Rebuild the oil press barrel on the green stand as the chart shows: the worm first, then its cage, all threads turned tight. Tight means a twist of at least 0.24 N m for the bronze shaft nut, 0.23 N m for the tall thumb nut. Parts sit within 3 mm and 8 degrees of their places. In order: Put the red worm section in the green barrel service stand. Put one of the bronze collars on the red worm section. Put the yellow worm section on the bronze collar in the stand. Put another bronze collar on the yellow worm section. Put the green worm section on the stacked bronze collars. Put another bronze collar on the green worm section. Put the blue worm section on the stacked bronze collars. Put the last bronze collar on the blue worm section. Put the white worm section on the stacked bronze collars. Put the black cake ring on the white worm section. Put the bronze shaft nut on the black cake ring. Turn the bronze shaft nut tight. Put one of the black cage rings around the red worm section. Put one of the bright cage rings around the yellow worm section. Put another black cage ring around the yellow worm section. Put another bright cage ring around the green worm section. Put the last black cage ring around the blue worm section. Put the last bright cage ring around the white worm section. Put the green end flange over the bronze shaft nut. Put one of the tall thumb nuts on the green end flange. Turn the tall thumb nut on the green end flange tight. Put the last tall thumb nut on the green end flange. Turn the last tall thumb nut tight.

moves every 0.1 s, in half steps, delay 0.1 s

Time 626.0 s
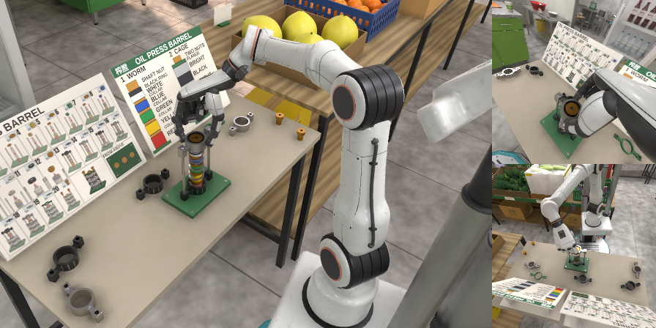C542 R477691482494594465402501520032t521529677i521601678m509564589r485560580l469559573e557607412

hold
hold
R501498502490500502500t503524495i504477495r500501499
R503498505479500503500t502521496i503480496
R503500507476500505500t502519496i503482496
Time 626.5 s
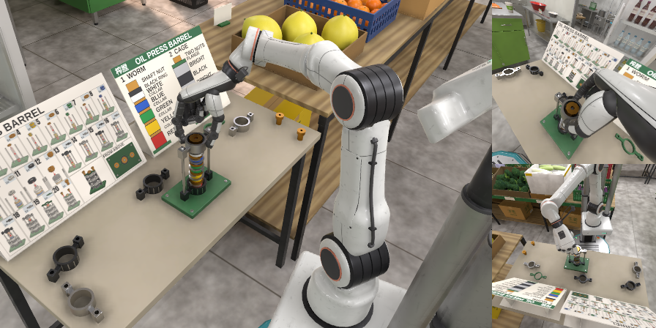C542 R477691482493592461402501520032t521529677i521601678m509564589r486561580l469559573e556608416

R503500505478500504500t502517497i502483496
R502500504478500504500t502516497i502484497
R502500504478500504500t502515498
R501500502486500502500i502485497
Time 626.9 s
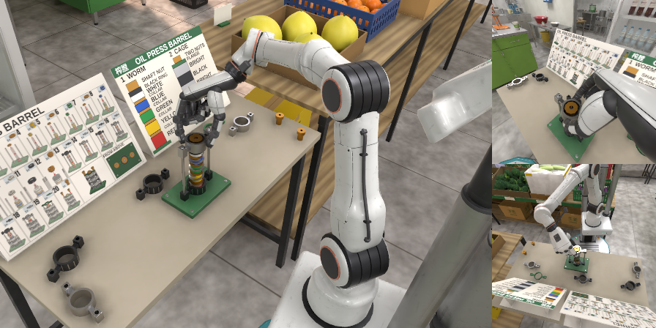C542 R477691483490583446402501520033t520529677i521602678m509564589r486561579l469559572e554611424

Rt502514497
Ri502486497
Rt502514498
R502496499
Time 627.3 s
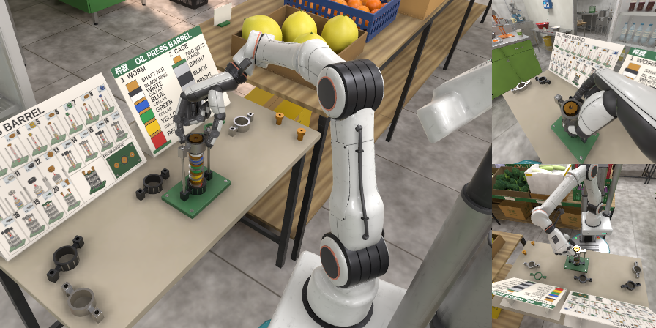C542 R477692483490581442402502520033t521528676i521601678m509564589r486561579l469559572e553612425

hold
R502506499t503521496i503479495m500500501r500500501
R501522497t503528494i504472493
R501544497t503529493r499500500
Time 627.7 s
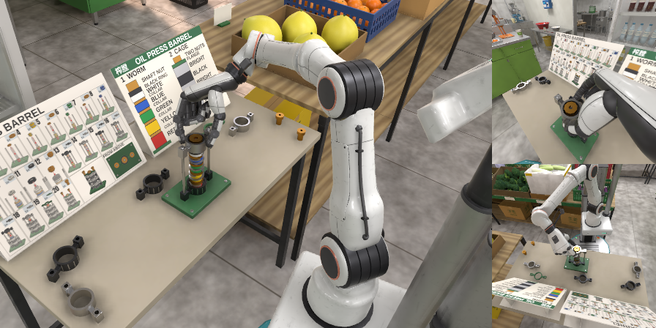C542 R477693483490581443402502520033t521529677i521601678m509564590r486561580l469559573e553612426

R501560497i504471492m500500499
R501574497r500501499
R501582497
R502580499
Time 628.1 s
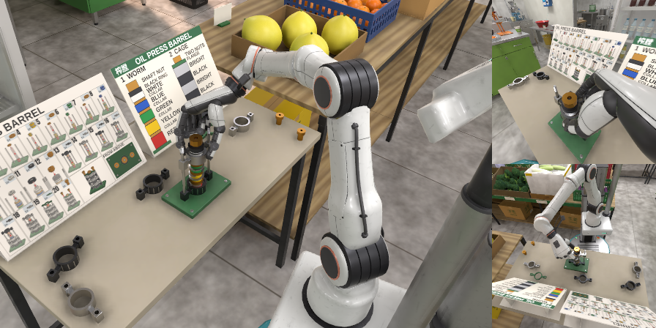C542 R477707483490581442402502520032t522529677i521601678m509564589r486561580l469559573e551615431

R502566499
R498556496
R499542498
R501530497501500497500
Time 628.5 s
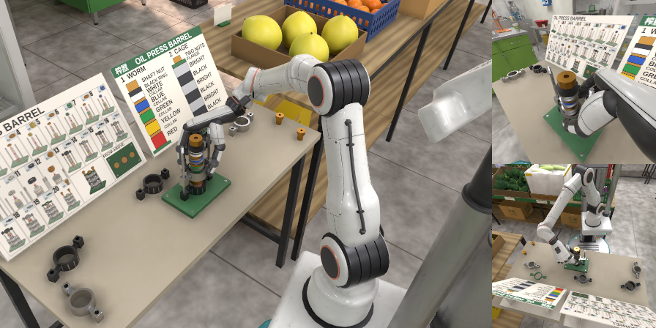C542 R477720483488581442402500520032t522529676i522601678m509564589r486561580l469559573e549618436

R500522496
R499514498
hold
hold
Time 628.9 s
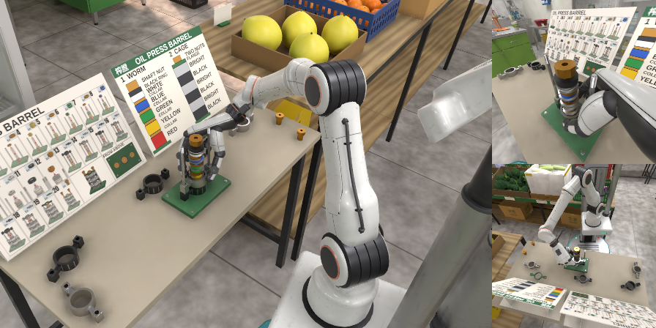C542 R477725483488581442402500521032t522529676i522601678m509564589r486561580l469559573e549619437

R498498496
hold
R498500496t501515497i502486497
Rt501500500i500499500
Rt500499500i500501500
Rt500499500i500501500
Rt500499500i500502500
Rt500498500i500502500
Rt500492500i500509500m500499506r500497504l501498503
Rt499491500m500499508r500498504l501496505
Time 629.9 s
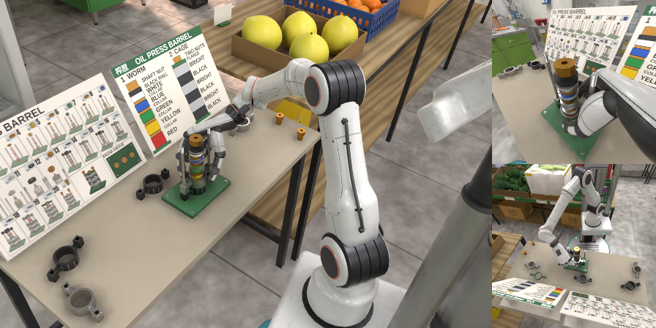C542 R477725483488581442402501521038t522525677i522605678m509564589r486561580l469559573e549619437

Rt499492500m500500508r500497509l501498507
Rm500500508l500499505
R499484498m500499507r500500505
R499462498t500501500m500499506r500500503l501500502
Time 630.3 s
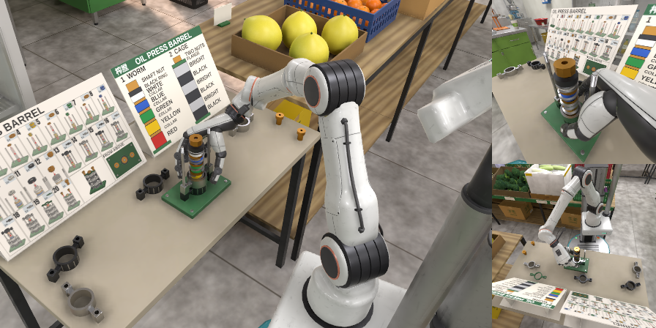C542 R477725483489581442402501520051t521516677i522612678m509563601r486557589l469556580e549618437

R499434498r500500503l501500502
R501412497t501502500r500500503l501500502
R500394496t501503500r500500502l500500503
R500388496
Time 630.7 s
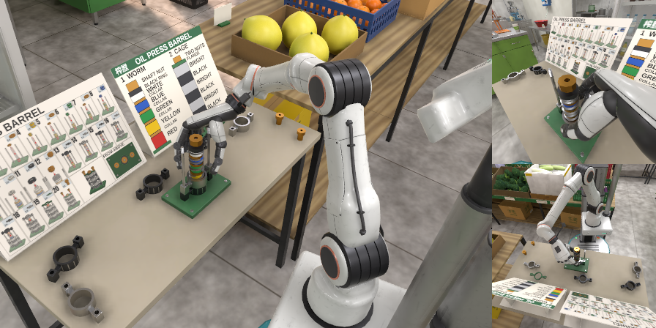C542 R477710483488581442402501521049t521517676i522612678m509562605r486558593l470556583e552614430

R499386498t500503500
R500386500
R493398485
R482424462498494501500
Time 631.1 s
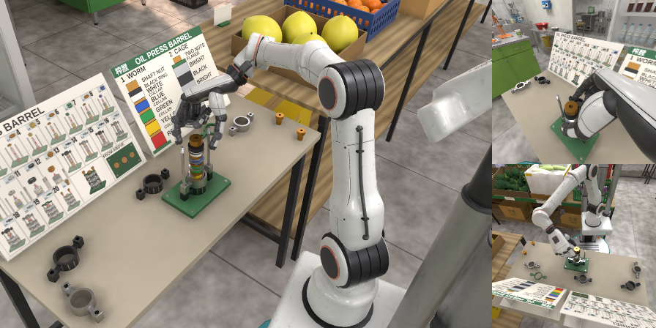C542 R477687483489581443402501521046t521520676i522612678m509562605r486558593l469556585e554611422

R467466438498490501500
R456510424500490500500
R452540416500492500500
R452548412498492501500
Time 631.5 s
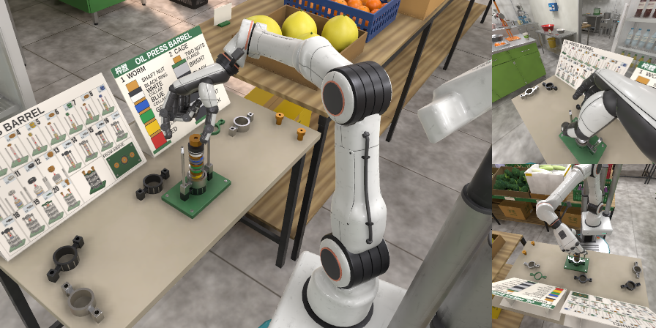C542 R469683469493581442401501515046t521520676i522612678m509562605r486558593l469556585e553609416

R449546414498492501500
R443546416501492502500
R437544421501492502500
R431544428501494502500
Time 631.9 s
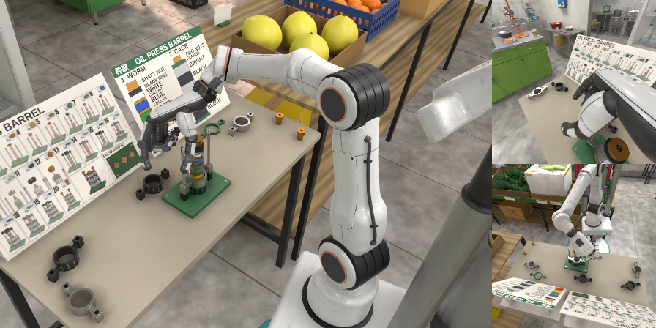C542 R457693451497581442400502508046t521520676i522612678m509562605r486558593l469556585e550608413

R423542434499494503500
R418542441499494503500
R411540446501494502500
R409538452502494504500
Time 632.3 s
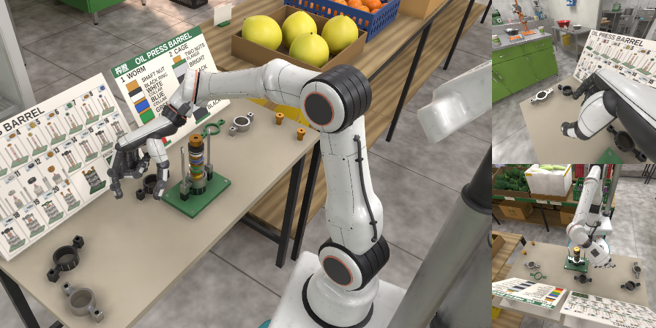C542 R439703438501581441400502501046t521520676i522612678m509562605r486558593l469556585e540612415

R407536453502494504500
R407538453502494504500
R407538453500494504500
R411542455500494504500
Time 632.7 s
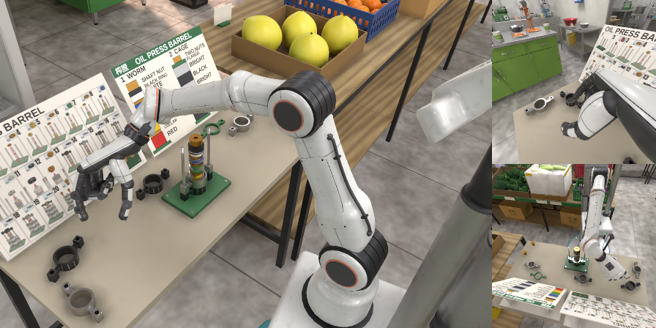C542 R419711428505581442400502494046t521520676i522612678m509562605r486558593l469556585e525619419

R420546460500496504500
R434548467500496504500
R454546477
R477542489
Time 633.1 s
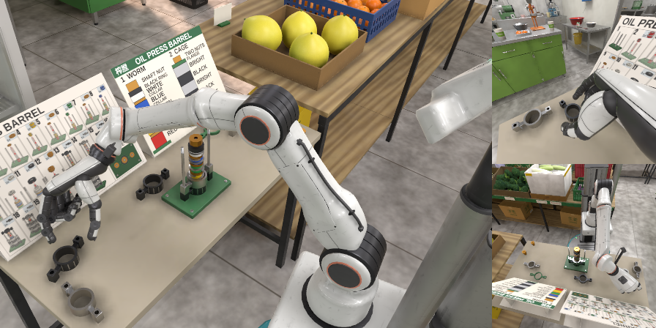C542 R403722420508581442401501489046t521520676i522612678m509562605r486558593l469556585e512629420

R492530497
R498516501501502502500
R501506502
hold
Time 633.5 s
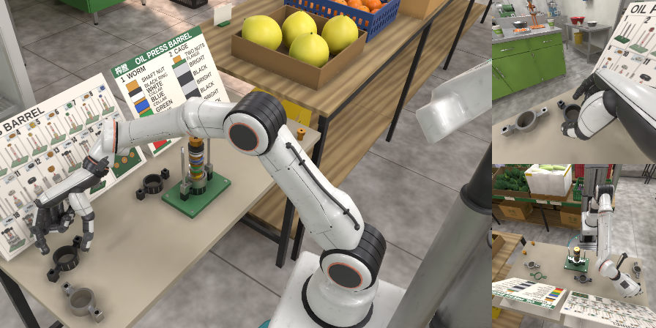C542 R401727419507581442401501489046t521520676i522612678m509562605r486558593l469556585e511631421

hold
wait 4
R503498501
hold
hold
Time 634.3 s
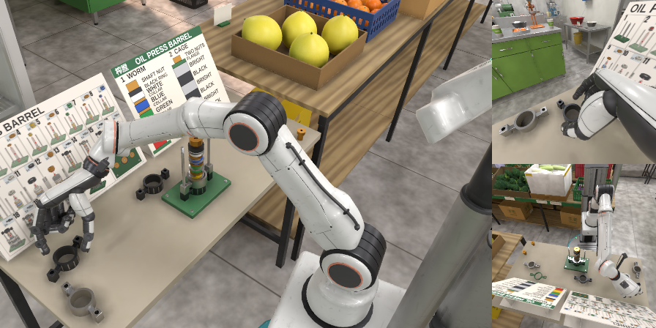C542 R401728419506581442401500490046t521520676i522612678m509562605r486558593l469556585e511630421

hold
R497510499
R493524499
R494530501
R498526501
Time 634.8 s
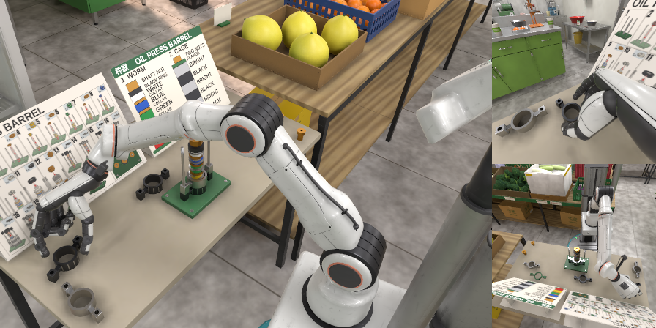C542 R400732419507581442401501490046t521520676i522612678m509562605r486558593l469556585e509633422

R502522499
R502516499
R502508499
R503502501
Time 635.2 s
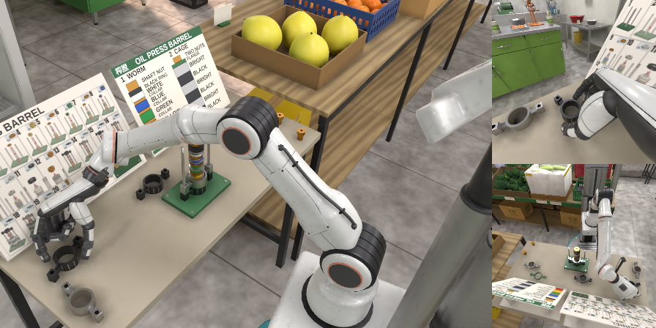C542 R399736419506581442401501490046t521520676i522612678m509562605r486558593l469556585e507634422

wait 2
Rt500503500i500497500
Rt500505500i500495500
R502498499i500495500
Rt500504500i500495500
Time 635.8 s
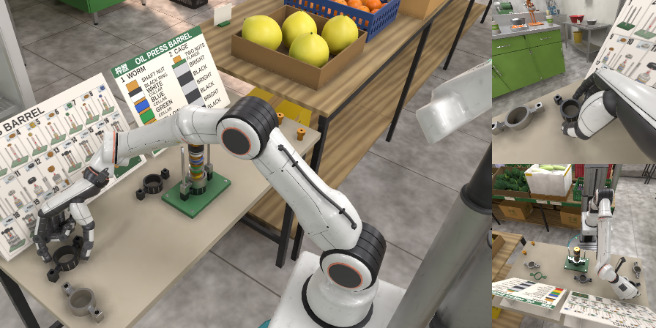C542 R400736419506581442401500490040t521524676i522609678m509562605r486558593l469556585e507634422

Rt500504500i500495500
Rt500504500i500495500
Rt500504500i500494500
Ri500495499
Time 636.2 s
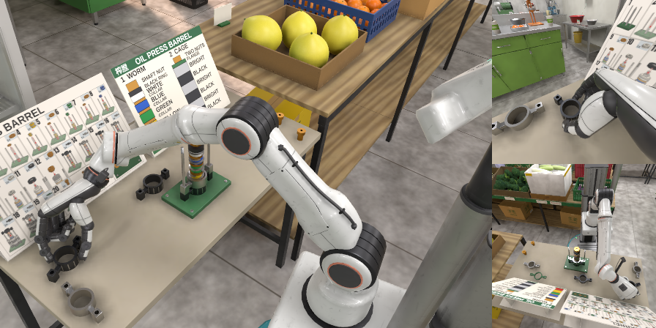C542 R399736419506581442401500490033t521528677i521603678m509562605r486558593l469556585e507634422

Rt501514498i501486497m500500497r500500497l501500497
Rt502524495i503476494m500499495r500500496l501501496
Rt502528493i503474493r500500496
Rt502528494i503472493m500500495r500500496l501501496
Rm500500495r500500496
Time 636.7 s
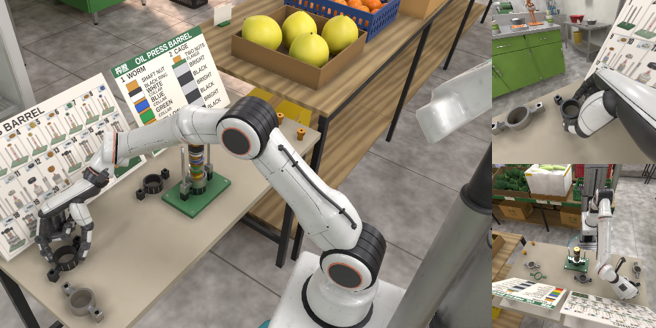C542 R400736419506581442401500490030t521530676i521602678m509561599r486558589l470557580e507634422

Ri504472493m500500496r500501496l501501497
Rm500500496r499501496l500501497
R503494501m500500496r499501496l500501497
R503480501m500500496r499501496l500501497
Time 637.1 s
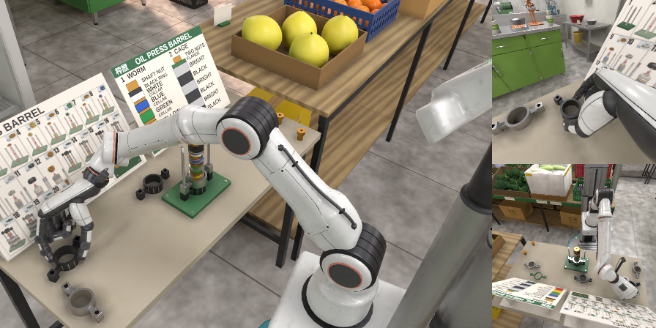C542 R400736419506581442401501490030t521530676i522601678m509561594r486558584l470558576e507634422

R503460503m500501497r500501497l500501497
R510440508501502502500
R522428519501504502500m500502498r500502498
R543424535500506500500
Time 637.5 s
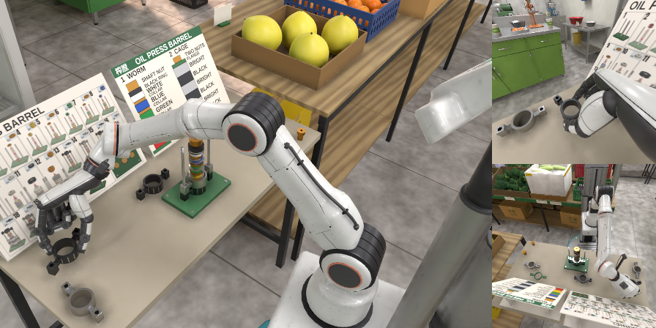C542 R402725421505582442400500492031t520530676i522601678m509563590r486560580l469559573e513629421

R560426549499508498500
R568428557497508499500
R573430561500508500500
R573434561499508498500
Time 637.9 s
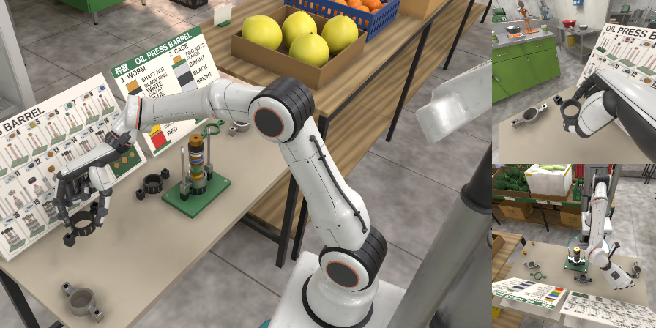C542 R415710432500581442400499499032t520530676i522601678m509564589r486561580l469559572e526619420

R573434561499508498500t504528494
R573434561499506498500
R574432560499506498500
R574432560499508498500
